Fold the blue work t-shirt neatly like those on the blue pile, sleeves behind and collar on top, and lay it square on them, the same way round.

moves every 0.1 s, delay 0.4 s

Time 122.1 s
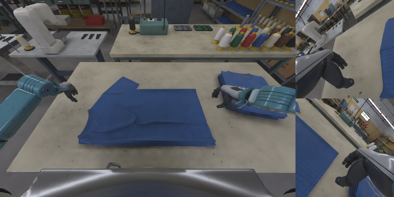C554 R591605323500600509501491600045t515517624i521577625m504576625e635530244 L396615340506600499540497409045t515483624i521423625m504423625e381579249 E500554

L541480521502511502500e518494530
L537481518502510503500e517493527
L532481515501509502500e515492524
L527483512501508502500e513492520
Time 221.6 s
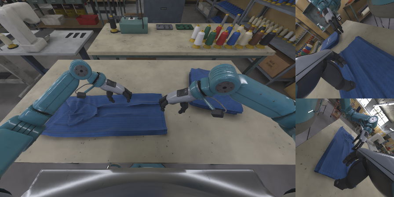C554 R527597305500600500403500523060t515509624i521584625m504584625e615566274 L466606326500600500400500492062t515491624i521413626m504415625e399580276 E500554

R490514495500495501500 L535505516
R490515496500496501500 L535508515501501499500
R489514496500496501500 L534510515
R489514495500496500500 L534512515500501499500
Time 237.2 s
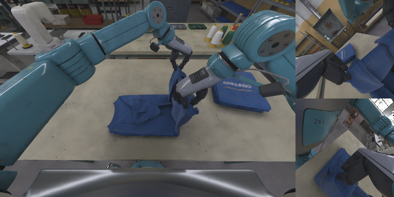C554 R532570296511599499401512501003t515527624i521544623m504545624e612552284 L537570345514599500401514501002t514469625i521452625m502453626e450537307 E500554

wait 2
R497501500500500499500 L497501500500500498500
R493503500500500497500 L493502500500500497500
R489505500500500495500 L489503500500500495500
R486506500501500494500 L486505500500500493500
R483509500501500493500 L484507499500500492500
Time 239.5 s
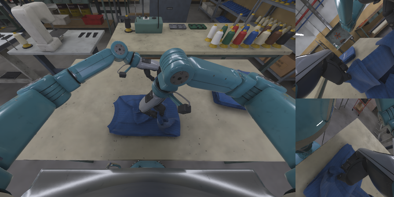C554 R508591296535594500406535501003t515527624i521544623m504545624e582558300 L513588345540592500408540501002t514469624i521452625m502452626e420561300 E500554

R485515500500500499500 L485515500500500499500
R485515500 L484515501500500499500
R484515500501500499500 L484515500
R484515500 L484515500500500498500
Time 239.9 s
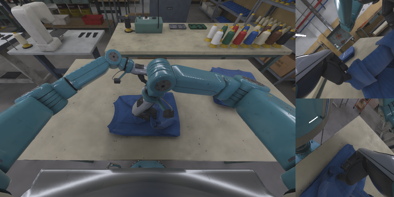C554 R501597296537593499407537501003t515527624i521544623m504545624e575561301 L506595345543590500410543501002t514469624i521452625m502452626e416566296 E500554

R484514500500500499500 L485515500
R486513499 L486514500
R489511500500500499500 L488511500500500499500
R492509500 L491509500
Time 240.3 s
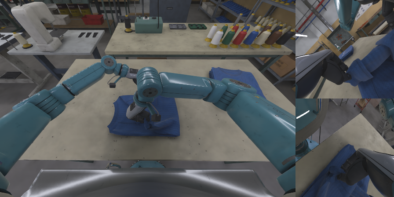C554 R495604296539592499408539501003t515527624i521544623m504545624e568564301 L500602345544590500410544501002t514469624i521452625m502452626e412570293 E500554

R493506500 L494506500
L497503500
R499501500
hold
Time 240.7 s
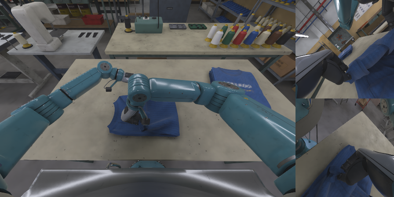C554 R489610296540592499408540501003t515527624i521544623m504544624e562566301 L494607345546589500411546501002t514469624i521452625m502452626e410573290 E500554

hold
hold
R498499500 L498500500
R495499500 L495500500
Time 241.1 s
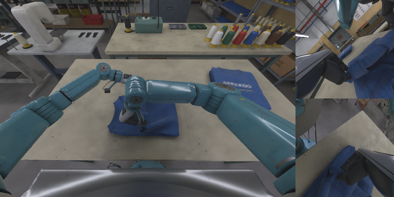C554 R487611296540591499409540501003t515527624i521544623m504544624e561567300 L492609345547588500412547501002t514469624i521452625m502452626e410574289 E500554

R492500500 L492500500
R490500499 L490500499e493497498
R488500499 L488500499e492497497
R487500499 L486500500e492498496
R486501500501499500500 L486501500499500499500e493499496
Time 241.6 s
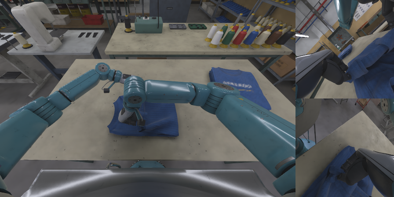C554 R486611296540592499408540501003t515527624i521544623m504544624e560567300 L491609345547589500411547501002t514469624i521452625m502452626e409574289 E500554

R486501500 L486501500
R486500499e486495501 L486501500
R486500499e487492502 L486501499
R486502500e487491501 L486502499
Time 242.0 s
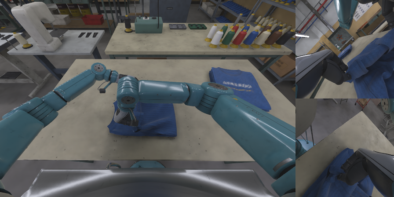C554 R481611296540591500409540501003t515527624i521544623m504544624e555566300 L485609345547588500412547501002t514469624i521452625m502452626e406573288 E500554

R486503500e487493500 L486503500
R486505500e487496499 L486504500
R486506500 L486506500
R487507500 L487507501
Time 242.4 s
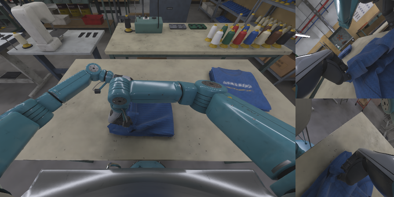C554 R475612295541591500409541500003t515527624i521544623m504544624e549564300 L479609344547588499412547500002t514469624i521452625m502452626e403573286 E500554

R488508500 L488508500
R489509500 L489509500
R490509500 L490509500
R492509500 L492509500
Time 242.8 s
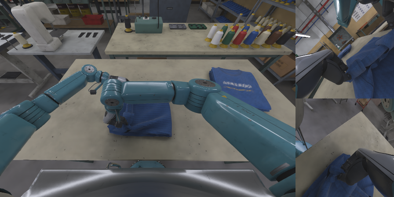C554 R469614296541591500409541500003t515527624i521544623m504544624e543563300 L473612345547588499412547500002t514469624i521452625m502452626e401573284 E500554

R493508500 L494509500
R495507500 L496507500
R497505500 L497505500
hold
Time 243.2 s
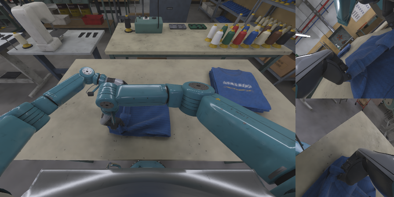C554 R464618296540591500409540500003t515527624i521544623m504544624e539564298 L469615345547588499412547500002t514469624i521452625m502452626e401574283 E500554

R499501500
L500500500
hold
hold
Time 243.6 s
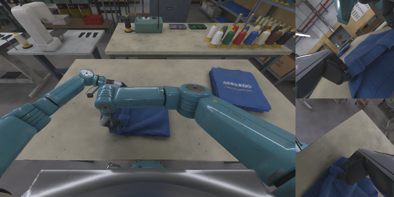C554 R462620296540591500409540500003t515527624i521544623m504544624e537565297 L467618345547588499412547500002t514469624i521452625m502452626e401575283 E500554

hold
Rt503527491i498485492 Lt504470488i498519490
Rt502521494i499494497m500500498 Lt503478492i499510495m502504496
Rt501507499i501512502m500510500 Lt502495498i500493500m502489499
Rt501498501i501520502m500522503 Lt501507500i500481500m501483500
Rt501494501i500521501m500518501 Lt501510501i500482501m501482500
Ri500518500m500515500 Lt501512501i500483500m501486500
Rt500497500i500509500 Lt500505500i500493500m501493500
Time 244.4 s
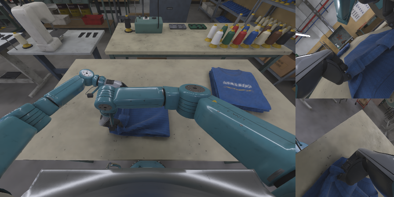C554 R462621296540592501408540500003t515527624i520544624m504545624e536565297 L467618345547588499412547500002t514468624i521451625m502452626e401575283 E500554

Ri500503500m500504500 Lt500501500i500498500
Li500501500
Ri500499500 Lt500499500
hold
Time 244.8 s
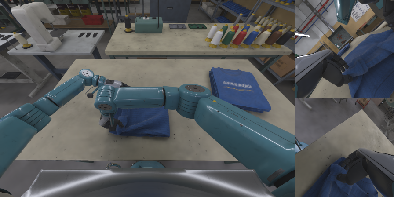C554 R462621296540591501409540500028t515524625i521567625m504566625e536565297 L467618345547588499412547500029t515476625i521431626m504432625e401575283 E500554

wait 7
R502498500499500501500t500495500i500506500m500506500 L501499500500500502500t500505500i500495500m500495500
R503497500499500503500t500489500i500511500m500511500 L502499500500500503500t500511500i500489500m500489500
R504496500500500505500t500484500i500516500m500515500 L503498500500500505500t500516500i500484500m500485500
R506495500500500506500t500482500i500517500m500517500 L504497500501500507500t500518500i500483500m500483500
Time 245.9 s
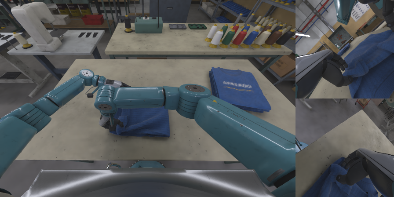C554 R462621296540591501409540500032t515523624i521570625m504570625e536565297 L467618345547588499412547500032t515477624i521430626m504430625e401575283 E500554

R507494501500500507500t500486500i500513500m500513500 L505497500501500509500t500513500i500487500m500487500
R508494501500501508500 L505497500500500510500t500508500
R508495501499501509500 L505497500500500511500
R508496500499500509500 L505498500500500511500
